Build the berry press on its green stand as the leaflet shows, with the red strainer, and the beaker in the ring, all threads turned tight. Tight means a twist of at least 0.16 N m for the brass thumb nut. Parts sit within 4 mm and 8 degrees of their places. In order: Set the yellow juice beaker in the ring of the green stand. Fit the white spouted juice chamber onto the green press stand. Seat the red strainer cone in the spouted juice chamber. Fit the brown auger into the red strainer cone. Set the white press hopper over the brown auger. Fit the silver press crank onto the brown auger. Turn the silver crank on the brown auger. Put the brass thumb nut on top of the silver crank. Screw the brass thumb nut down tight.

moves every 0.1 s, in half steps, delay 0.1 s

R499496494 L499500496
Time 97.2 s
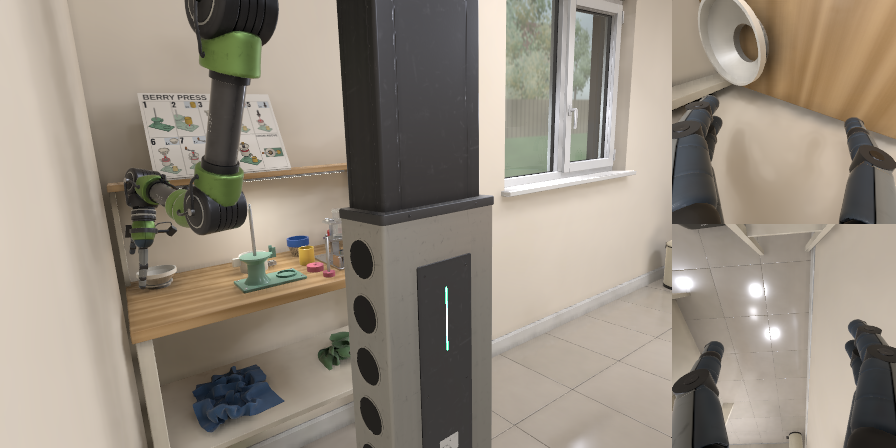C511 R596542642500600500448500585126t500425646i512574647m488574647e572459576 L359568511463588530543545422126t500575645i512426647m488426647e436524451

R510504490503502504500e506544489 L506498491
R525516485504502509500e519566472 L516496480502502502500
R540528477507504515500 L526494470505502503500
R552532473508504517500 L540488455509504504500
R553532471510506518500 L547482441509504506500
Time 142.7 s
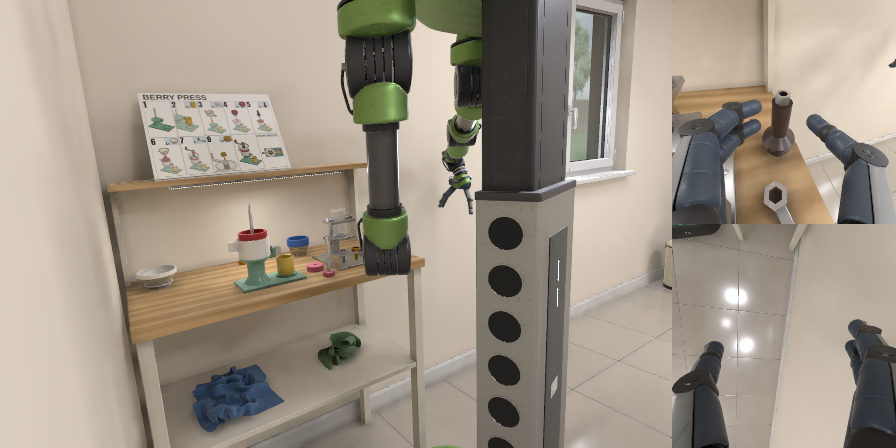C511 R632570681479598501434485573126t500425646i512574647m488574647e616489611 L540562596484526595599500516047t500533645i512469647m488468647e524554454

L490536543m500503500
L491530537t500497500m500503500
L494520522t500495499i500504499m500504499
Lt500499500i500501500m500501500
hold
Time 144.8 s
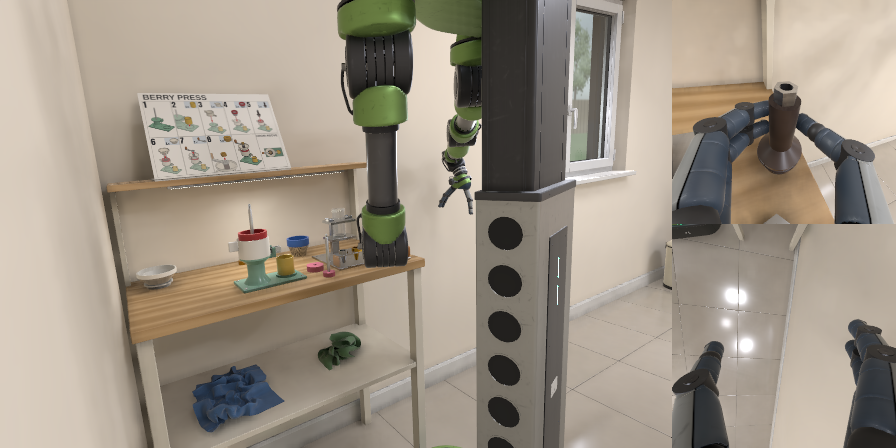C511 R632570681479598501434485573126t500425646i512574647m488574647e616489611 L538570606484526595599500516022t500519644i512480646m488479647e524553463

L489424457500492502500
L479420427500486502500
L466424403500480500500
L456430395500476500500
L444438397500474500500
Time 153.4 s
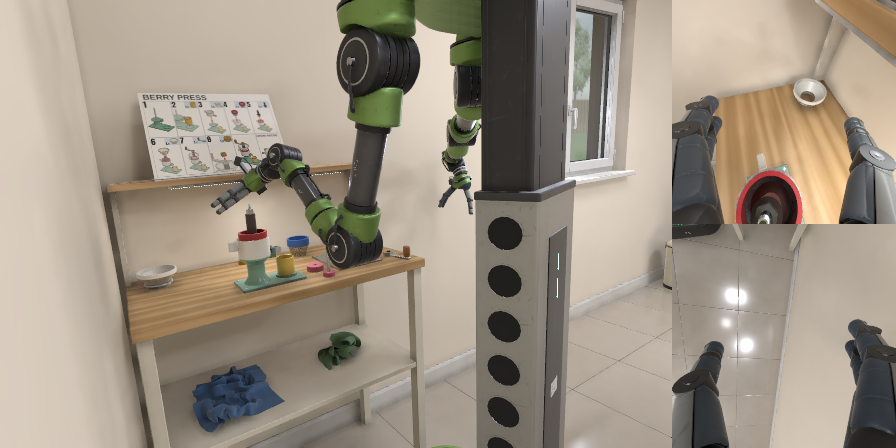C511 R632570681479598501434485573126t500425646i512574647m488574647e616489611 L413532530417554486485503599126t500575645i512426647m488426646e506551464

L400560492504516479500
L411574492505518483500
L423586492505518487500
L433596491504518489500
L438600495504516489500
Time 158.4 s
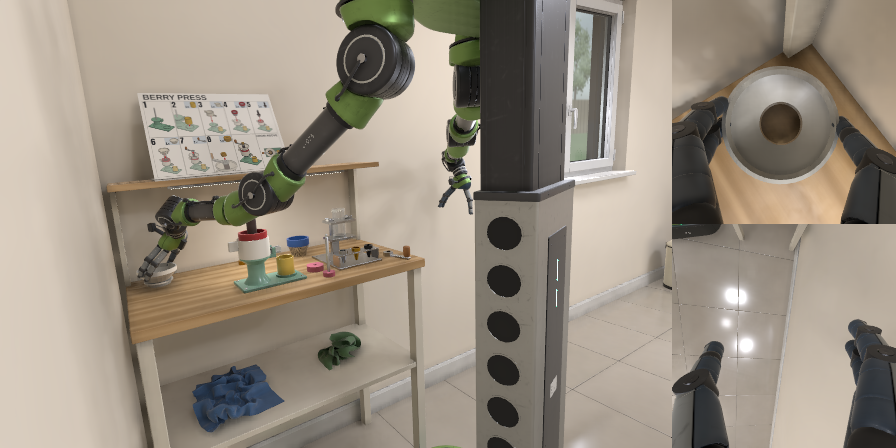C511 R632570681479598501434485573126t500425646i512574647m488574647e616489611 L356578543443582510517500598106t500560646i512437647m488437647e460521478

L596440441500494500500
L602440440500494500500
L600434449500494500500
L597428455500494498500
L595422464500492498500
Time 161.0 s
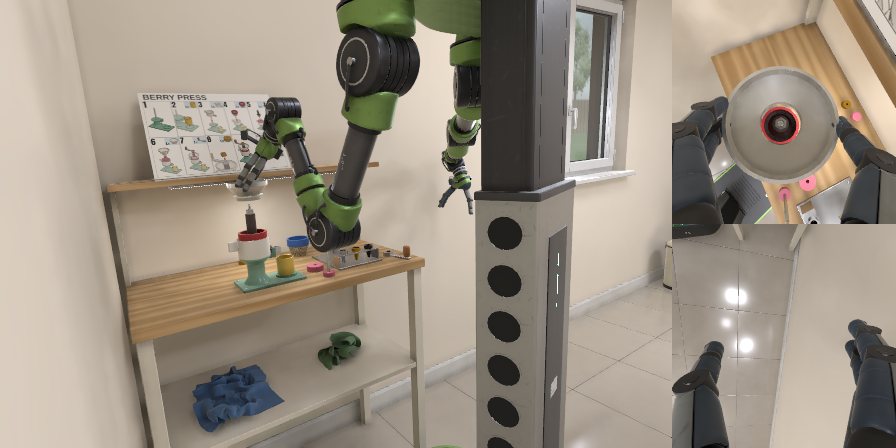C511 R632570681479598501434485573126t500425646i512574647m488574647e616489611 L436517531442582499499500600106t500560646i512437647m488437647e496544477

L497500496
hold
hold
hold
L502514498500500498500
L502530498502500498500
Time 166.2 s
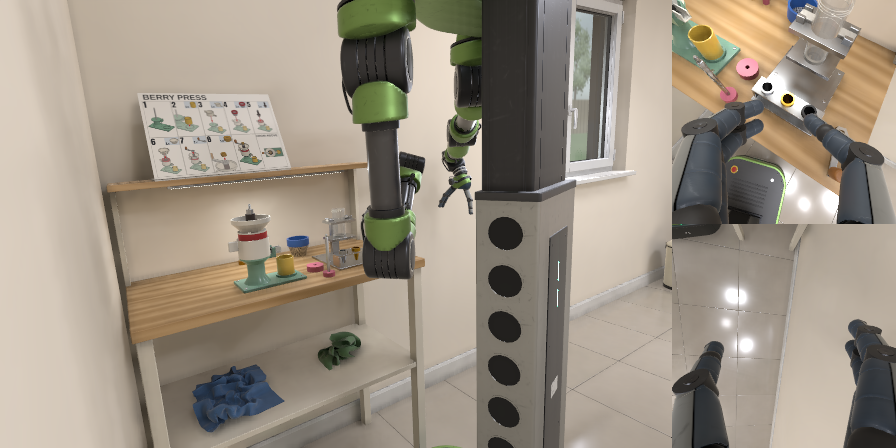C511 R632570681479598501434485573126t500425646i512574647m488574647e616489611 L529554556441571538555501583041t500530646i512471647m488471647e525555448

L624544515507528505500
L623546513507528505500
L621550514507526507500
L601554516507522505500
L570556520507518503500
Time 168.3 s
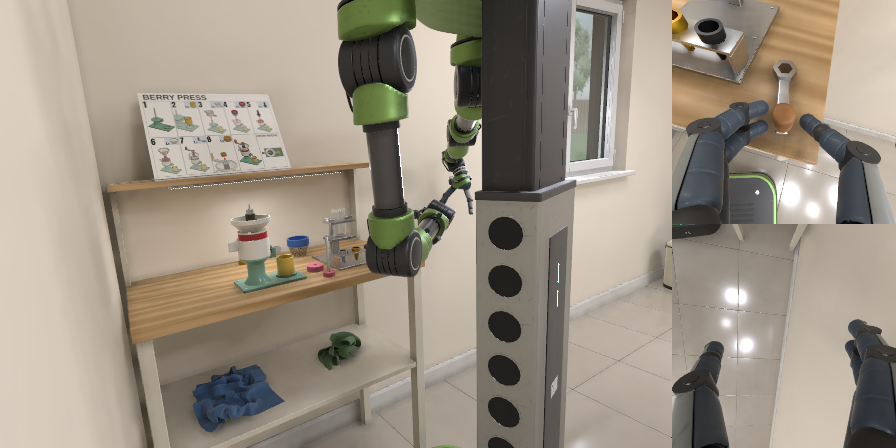C511 R632570681479598501434485573126t500425646i512574647m488574647e616489611 L556585570449564558575500566033t500526645i512476646m488476646e528554451

Lt500494499i500504500m500504500
Li500504500m500504500
Lt500495500i500504500m500504500
Lt500496500i500504500m500504500
Lt500496500i500504500m500504500
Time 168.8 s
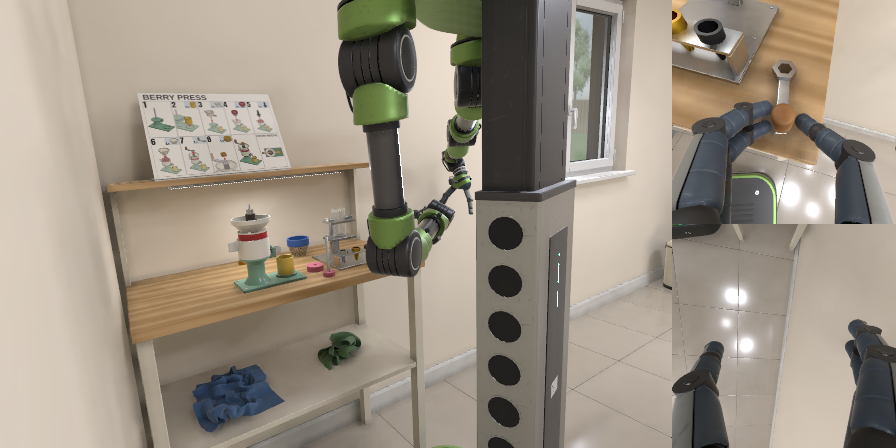C511 R632570681479598501434485573126t500425646i512574647m488574647e616489611 L557585570449564558575500566022t500520645i512480646m488480646e528554451

Lt500496500i500504500m500505500
Lt500497499i500502499m500503499
Lt500489496i500508497m500509497
Lt500481491i500514494m500514494
Lt500479490i500516494m500516493
Li500517494m500517494
Lm500517494
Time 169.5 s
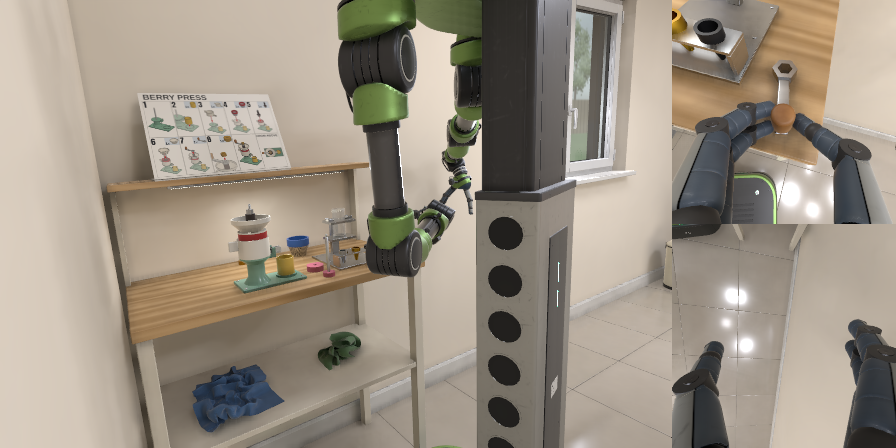C511 R632570681479598501434485573126t500425646i512574647m488574647e616489611 L556585570449564558575500566016t500516644i512483646m488483646e528554451

hold
hold
L497472496
L491442496500498500500
L472412494500488500500
L451398490500478500500
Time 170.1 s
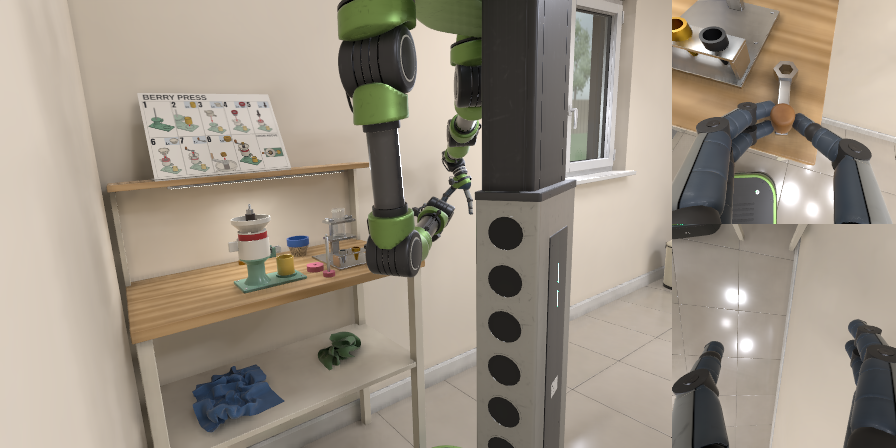C511 R632570681479598501434485573126t500425646i512574647m488574647e616489611 L556582570449564557575500566016t500516644i512483646m488483646e528554451

L426396487500468502500
L411402484500462502500
L400414480500458502500
L391422478500456502500
L386432474500456502500
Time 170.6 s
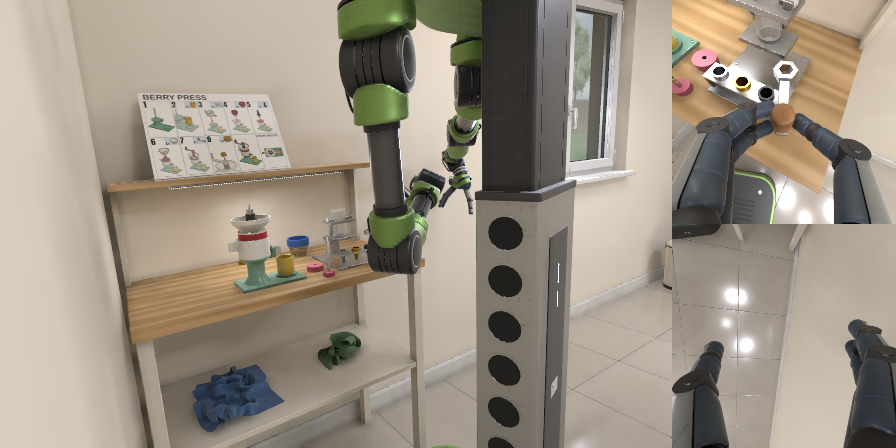C511 R632570681479598501434485573126t500425646i512574647m488574647e616489611 L540561568438564545559500581016t500516644i512483646m488483646e529554455

L384436471500454502500
L383440469500454502500
L381442469500454502500
L381444469500454502500
L381444467500454502500
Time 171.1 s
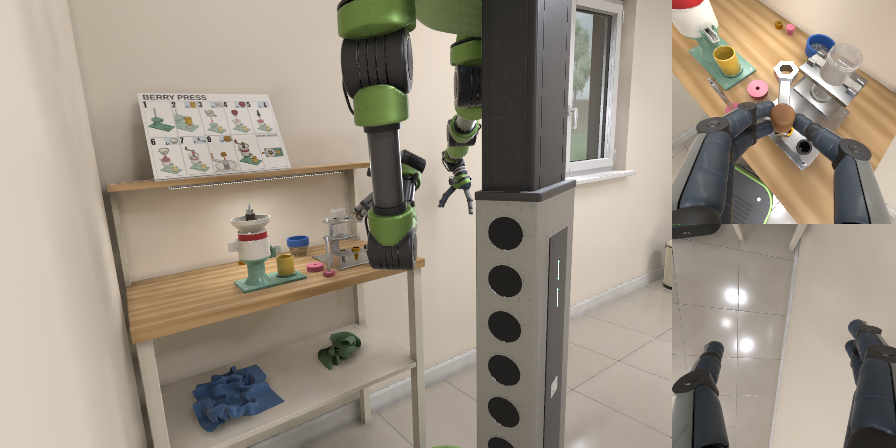C511 R632570681479598501434485573126t500425646i512574647m488574647e616489611 L515547562427564522529500596016t500516644i512483646m488483646e528553460

L381442467500452502500
L381442467500452502500
L381440466500452502500
L382440465500452502500
L382438463500452502500
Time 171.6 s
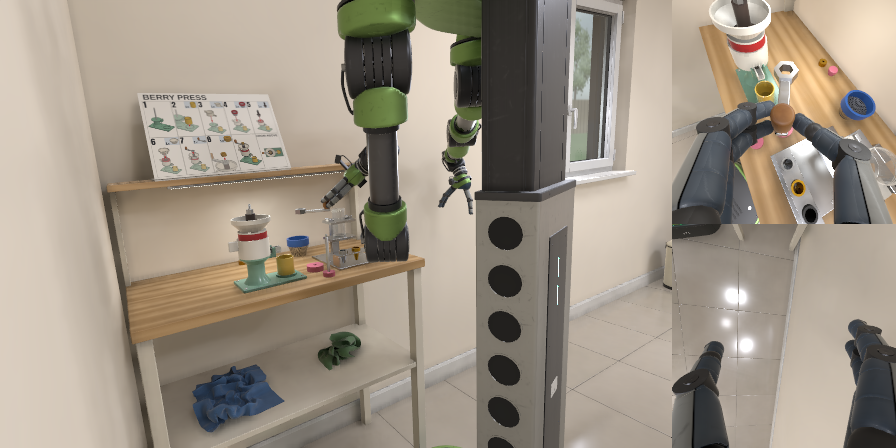C511 R632570681479598501434485573126t500425646i512574647m488574647e616489611 L489535554423564496495500600016t500516644i512483646m488483646e526551470

L382440463498452502500
L382442461498454500500
L386448462500456500500
L403462465500462502500t500482492i500518492m500517493
L427480472500470502500
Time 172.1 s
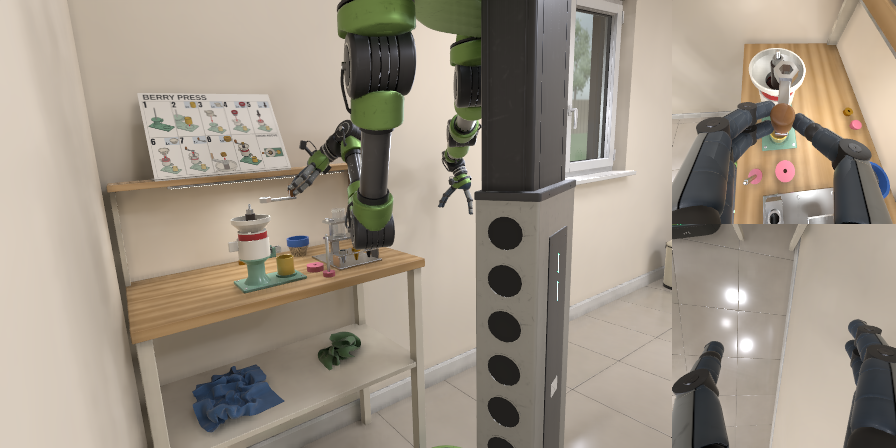C511 R632570681479598501434485573126t500425646i512574647m488574647e616489611 L466524547429564472464501593016t500516644i512483646m488483646e518546483

L458492482500482502500
L481496490
hold
hold
hold
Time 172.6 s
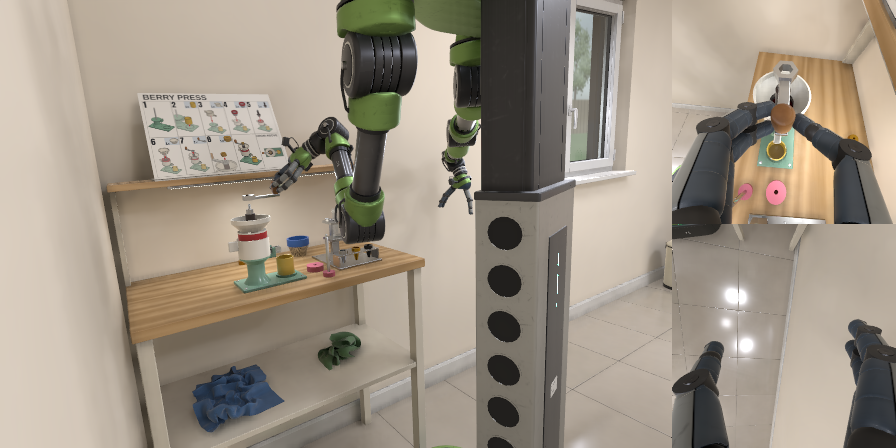C511 R632570681479598501434485573126t500425646i512574647m488574647e616489611 L454521543434564460449500586016t500516644i512483646m488483646e514543487

hold
L499504496498500502500
L499508496496498503500
L502518498495498505500
L504524499493500507500
L506532499494500511500
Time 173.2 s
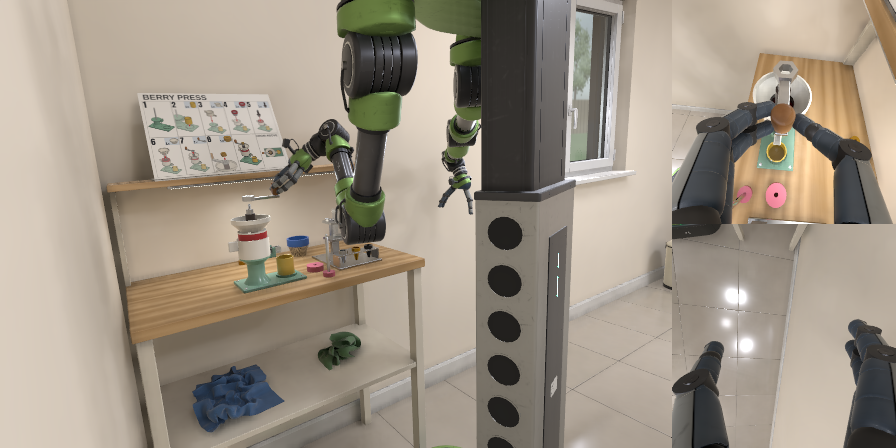C511 R632570681479598501434485573126t500425646i512574647m488574647e616489611 L454522543433562459448501585016t500516644i512483646m488483646e514544486

L506536501493500514500
L508536500491500516500
L508536500490500519500
L506526499493500514500
L502518498
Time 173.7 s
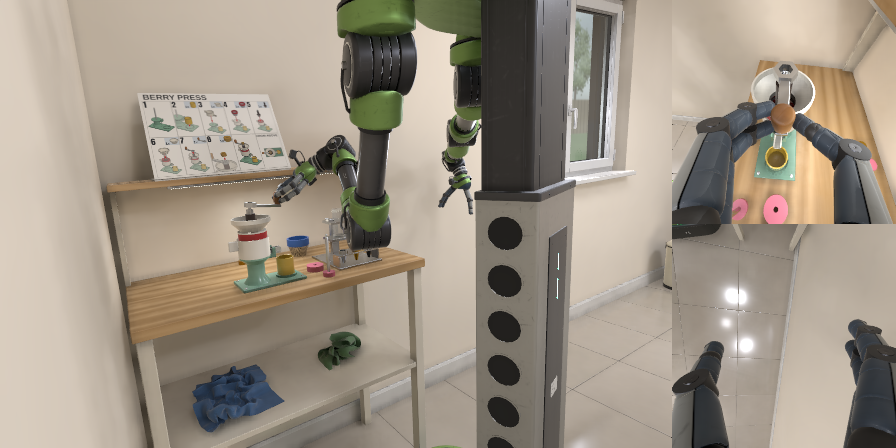C511 R632570681479598501434485573126t500425646i512574647m488574647e616489611 L455529543428554456448501585016t500516644i512483646m488483646e517547481

hold
L495502495
L494496493501500496500
L492492491505500493500
L494486493507500486500
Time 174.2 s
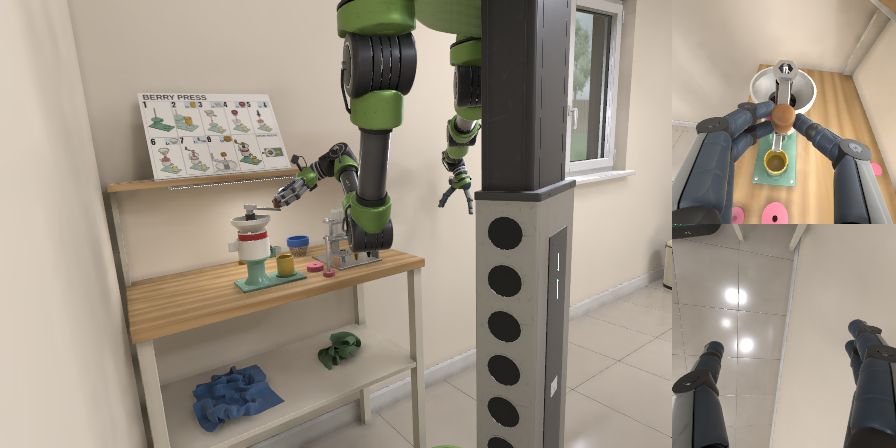C511 R632570681479598501434485573126t500425646i512574647m488574647e616489611 L455532543426549454448501585016t500516644i512483646m488483646e517547479

L494482493511500483500
L495484495511500483500
L497490495509500486500
L499498496506500491500
L501504496
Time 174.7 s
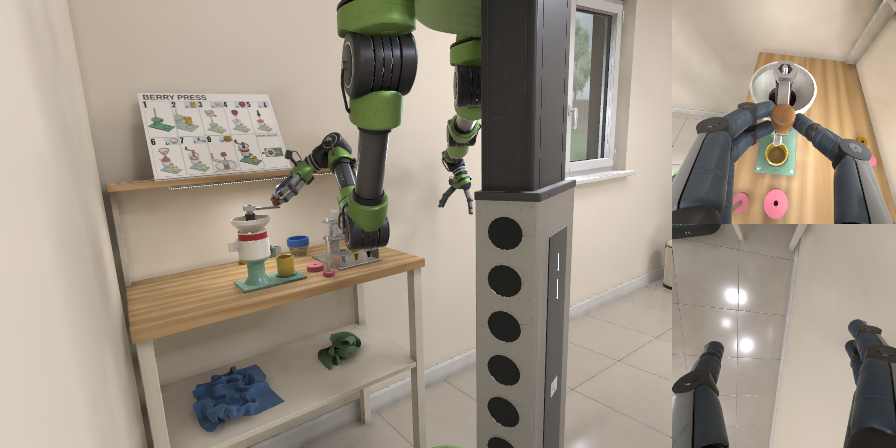C511 R632570681479598501434485573126t500425646i512574647m488574647e616489611 L454530543432560458448501585016t500516644i512483646m488483646e515546482

L502508498
L502508498
hold
hold
hold
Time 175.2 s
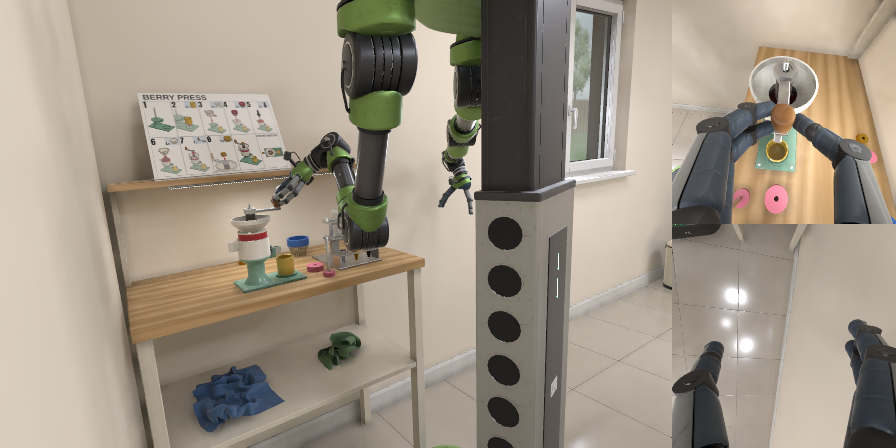C511 R632570681479598501434485573126t500425646i512574647m488574647e616489611 L454531543433562459448501585016t500516644i512483646m488483646e515546481

L509498476500502500500t500484494i500516493m500515494
L517498454502502502500t500489496i500512495m500511496
L519498433502502502500t500492498i500510496m500509497
L512498422t500494499i500508497m500507498
L501498418t500496499i500506497m500506498
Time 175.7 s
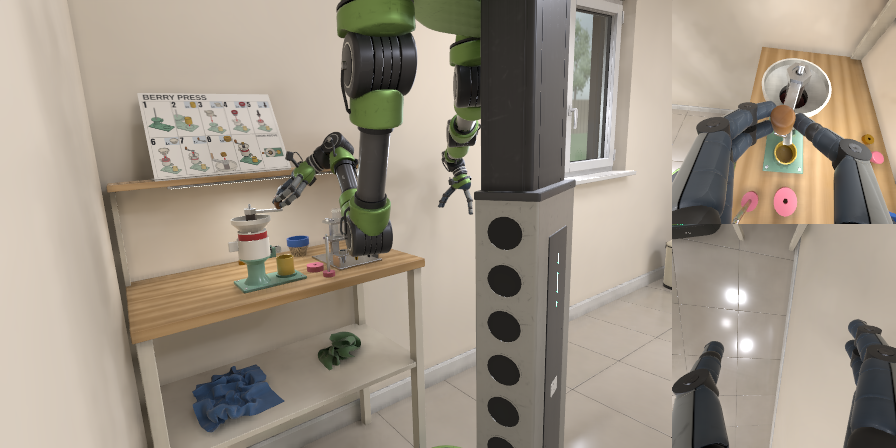C511 R632570682479598501434485573126t500425646i512574647m488574647e616489611 L456532537433562460449500586016t500517645i512484646m488483646e516549476

L492498420i500502499m500505499
L480498424t500496499i500499500
L471500428i500498501
L458500433t500497499m500503499
L449500441t500497499i500500501m500503499
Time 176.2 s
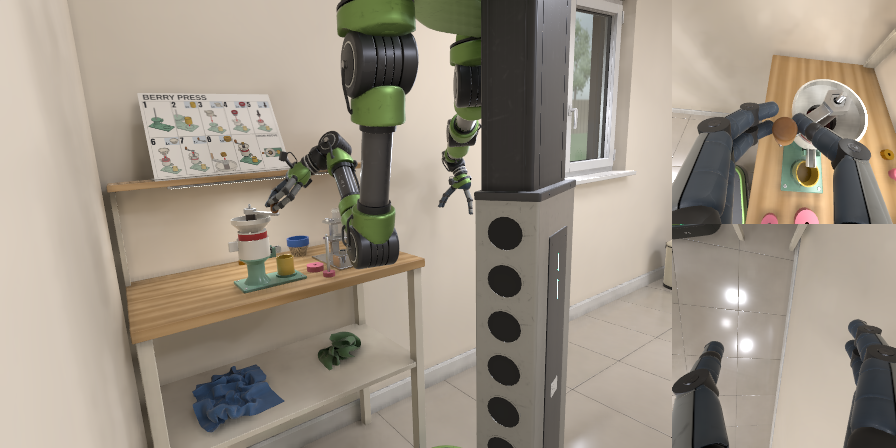C511 R632570681479598501434485573126t500425646i512574647m488574647e616489611 L453531519433562460449500586013t500516645i512486645m488485646e518552464

L439498451t500498499
L431500461m500500501
L425500475t500498501i500503501m500502501
L423500485i500503501m500503501
L424498497i500504500m500504500
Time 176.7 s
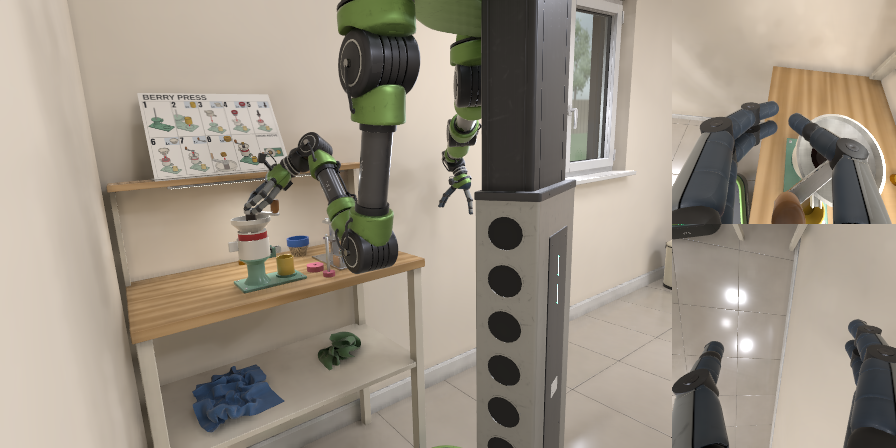C511 R632570681479598501434485573126t500425646i512574647m488574647e616489611 L439532511433562460449500586009t500513644i512487646m488487646e515553459

L424498510t500497501i500505500m500505500
L432498518t500496500i500505500m500505500
L456498515t500495500i500505500m500505500
Lt500495500i500505500m500505500
Lt500498499i500502499m500501499
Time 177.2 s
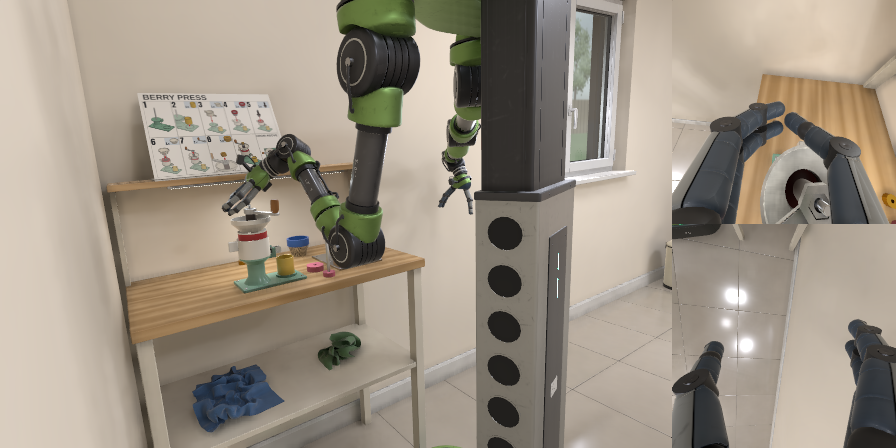C511 R632570681479598501434485573126t500425646i512574647m488574647e616489611 L425532514433562460449500586000t500508645i512493647m488493647e509551465

Lt500497499i500503499m500503499
L504496497t500497499i500503499
L518484507502494498500t500503500i500497500m500497500
L537466521503488495500t500514501i500486501m500486501
L562444534505480495500t500517501i500477501m500477501
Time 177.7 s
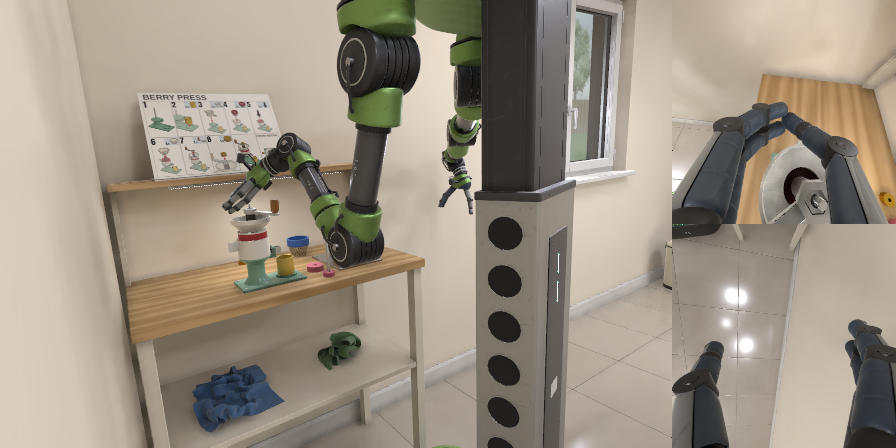C511 R632570681479598501434485573126t500425646i512574647m488574647e616489611 L426530515434563459447500585000t500508645i512494646m488494646e508551466

L580430543505476495500t500520500i500481500
L594428548507472493500i500486500m500487500
L602432548508470490500t500508500
L608446549508466490500i500497500
L610462547508466490500
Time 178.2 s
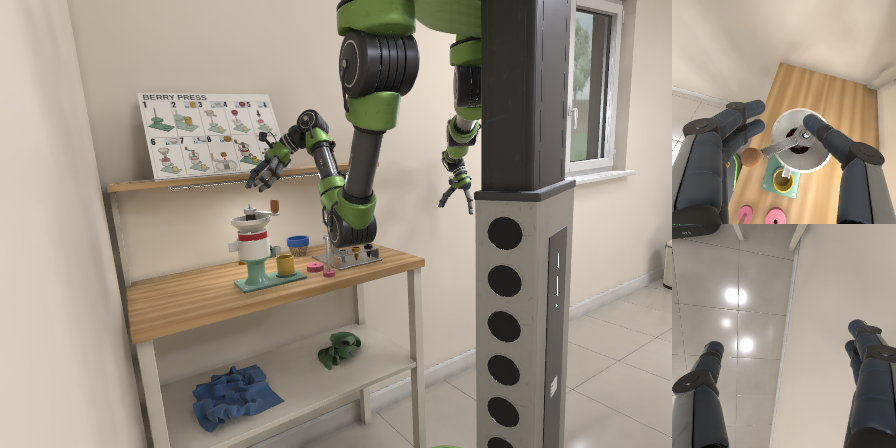C511 R632570681479598501434485573126t500425646i512574647m488574647e616489611 L445516525445568451433499574040t500529645i512472647m488472647e507544483

L587492533505472493500
L556516513503480495500
L526524499502488498500
hold
hold
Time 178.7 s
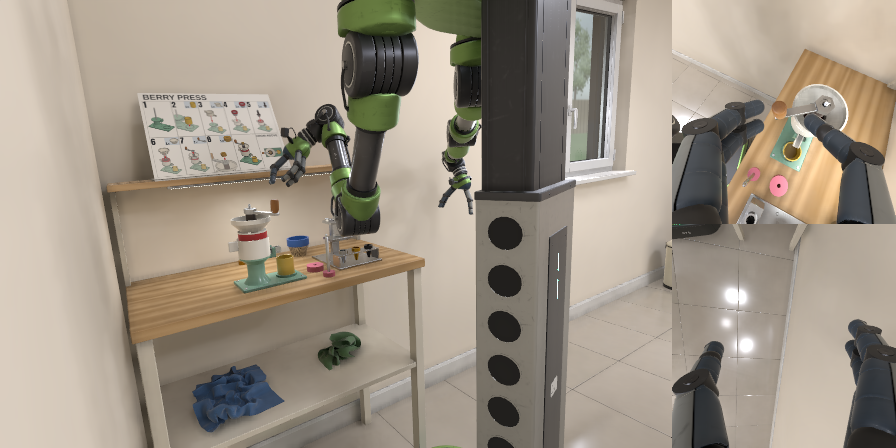C511 R632570682479598501434485573126t500425646i512574647m488574647e616489611 L460516530457571445421500562041t500530646i512471647m488472647e511540493

hold
hold
L494520489
L485540479
L480554472
L479556470t500497500i500503500m500503500
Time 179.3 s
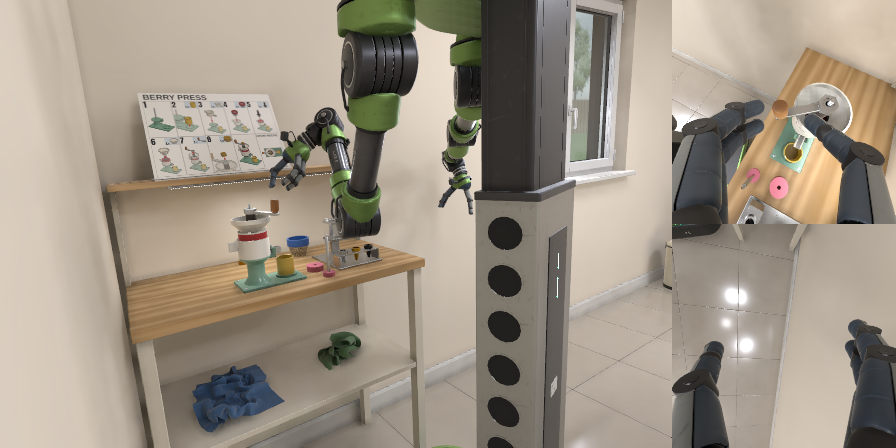C511 R632570681479598501434485573126t500425646i512574647m488574647e616489611 L459520529457572445421500561041t500530646i512471647m488471647e511541490

L482552473t500496499i500503499m500503499
L485546475t500497500i500503500m500503500
L490530484t500497499m500503499
Lt500501500i500499500m500499500
Lt500500501i500501500m500500501
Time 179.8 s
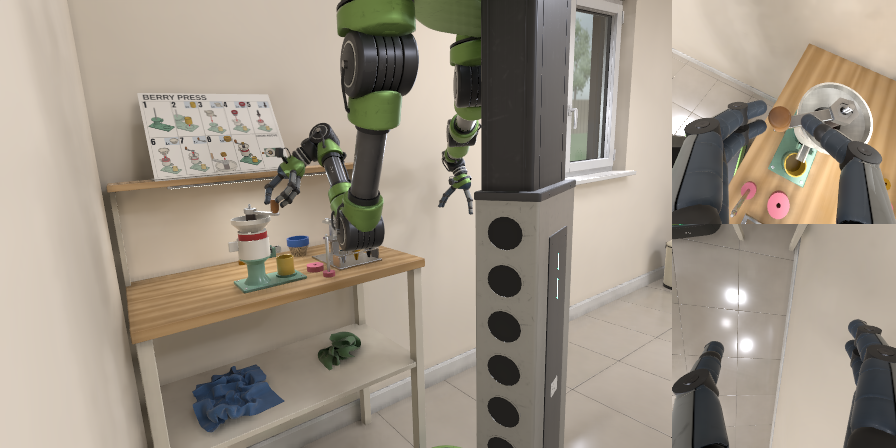C511 R632570681479598501434485573126t500425646i512574647m488574647e616489611 L455530524457572445421500561035t500527645i512474646m488474646e512546481

Lt500497500i500504500m500503500
Lt500495500m500505500
Lt500495500i500505500m500506500
Lt500495500i500505500m500505500
Lt500495500i500505500m500505500
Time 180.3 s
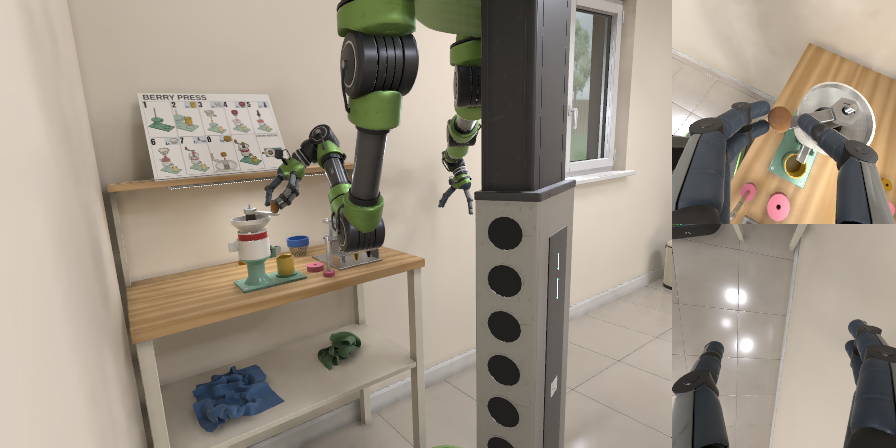C511 R632570681479598501434485573126t500425646i512574647m488574647e616489611 L455531524457572445421500561027t500523645i512478647m488478647e512546480

Lt500495500i500505500m500501500
Lt500495500i500501500
Lt500498500i500499500
Lt500498499i500503499m500504499
Lt500495498i500507498m500507498
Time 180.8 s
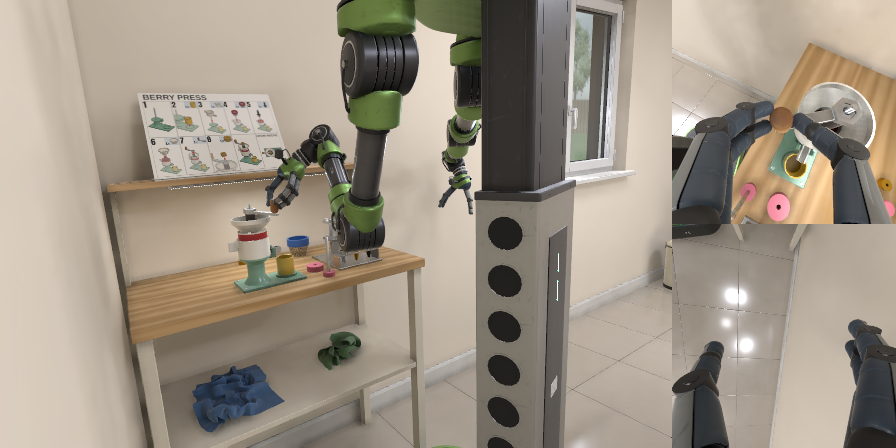C511 R632570681479598501434485573126t500425646i512574647m488574647e616489611 L455531524457572445421500561019t500517646i512480647m488480647e512546480

Li500508498
Lt500494498m500507498
hold
hold
L496500489500510500500i500505499m500505499
L492500479500520500500
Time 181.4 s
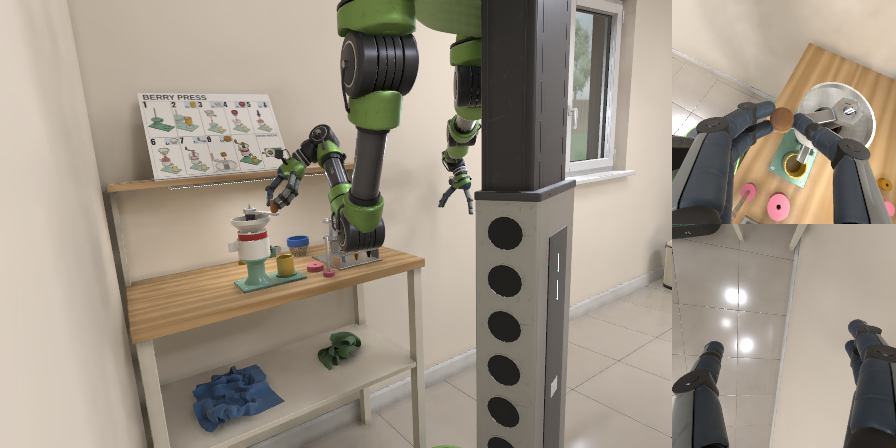C511 R632570681479598501434485573126t500425646i512574647m488574647e616489611 L455531524457572445421500561017t500517645i512483647m488482646e512546480

L485500468500530500500t500495498
L482500461502538500500
L475500460502542500500m500506498
L473500461500544500500t500496499
L470500465500544500500
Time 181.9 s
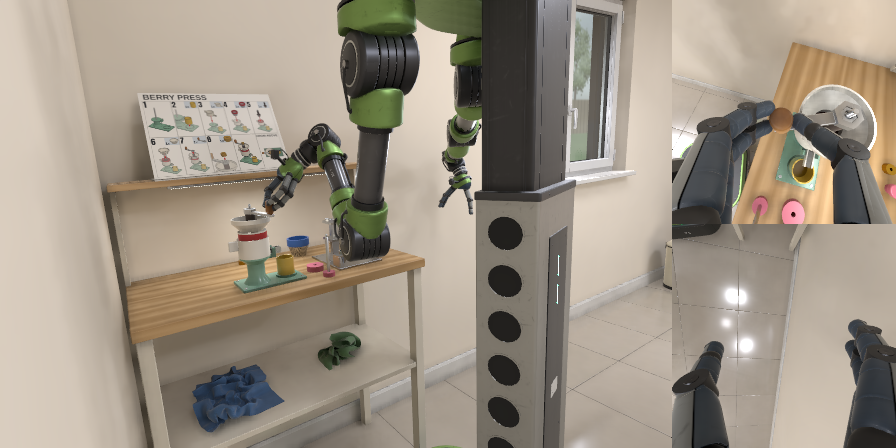C511 R632570681479598501434485573126t500425646i512574647m488574647e616489611 L452531518446572456436500577017t500516645i512482647m488481647e514550470

L469500468500544500500
L465500470500542500500
L464500473500542500500
L461500478500544500500
L459498480500544500500
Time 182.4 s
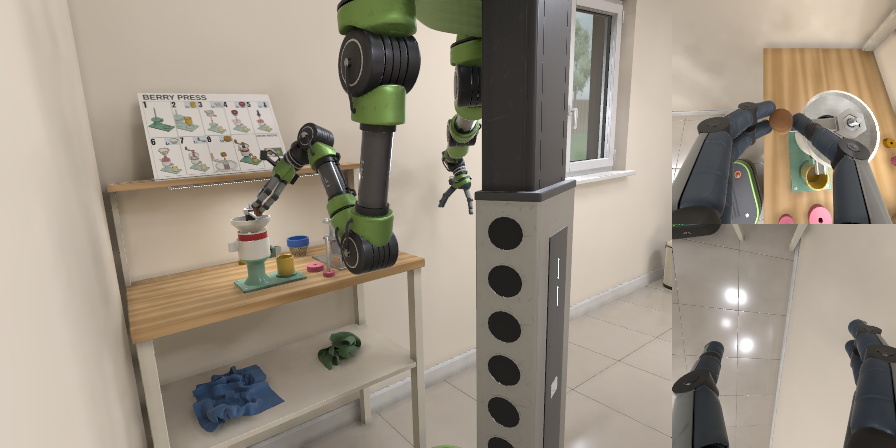C511 R632570681479598501434485573126t500425646i512574647m488574647e616489611 L446531513436572473461500592017t500516645i512483647m488481647e515553457

L460500484502544500500
L459500488502544500500
L460500492502544502500
L458498496500544502500
L457498499500544500500
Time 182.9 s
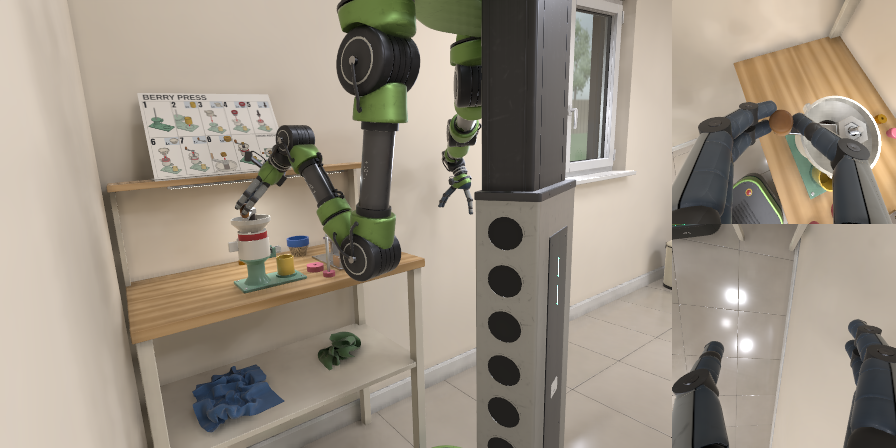C511 R632570681479598501434485573126t500425646i512574647m488574647e616489611 L436531510431572498497500600016t500516645i512484647m488481647e515554451

L458498503500544500500
L458500507502544500500
L459500510502544500500
L462500514502542500500
L463498518500542500500t500497499i500502499m500508498
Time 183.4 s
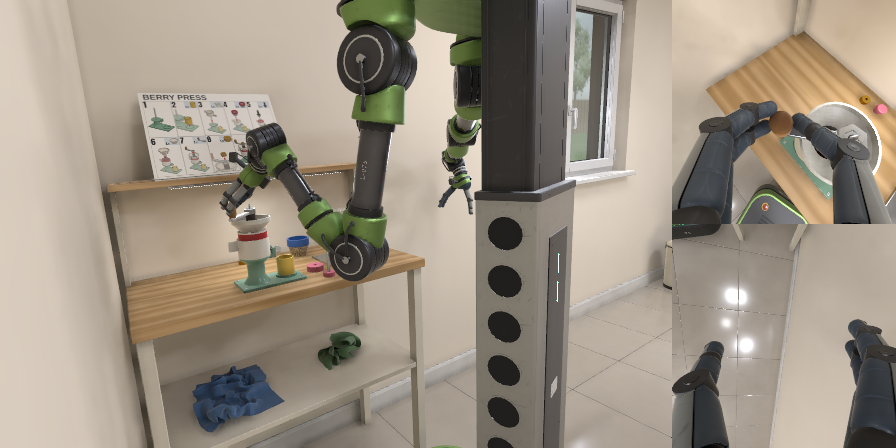C511 R632570681479598501434485573126t500425646i512574647m488574647e616489611 L427531512434572521530500595016t500516645i512485647m488480647e509553452

L465498519500542500500
L468498523500542500500i500501499m500507498
L475498519502536500500
L483498516502530500500
L491500508
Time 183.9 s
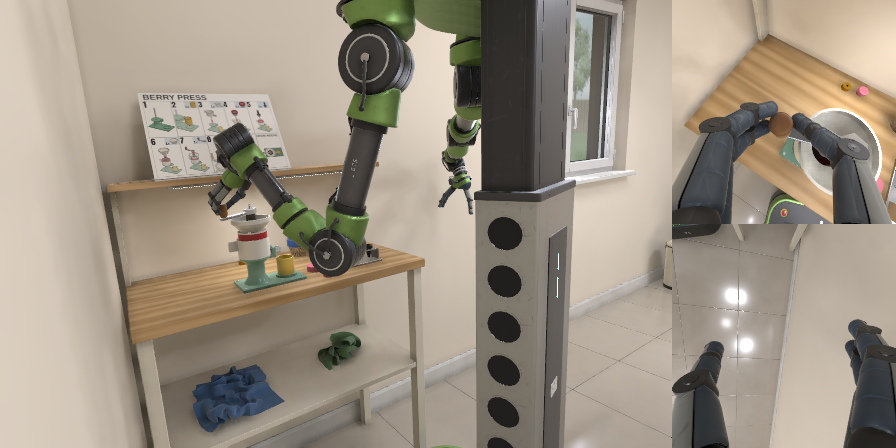C511 R631570681479598501434485573126t500425646i512574647m488574647e616489611 L420531517443572540558500582016t500516645i512485646m488480647e497551454

L496498503500508500500m500509498
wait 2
Lm500507498
hold
L500500500500502500500
L496500503500506500500
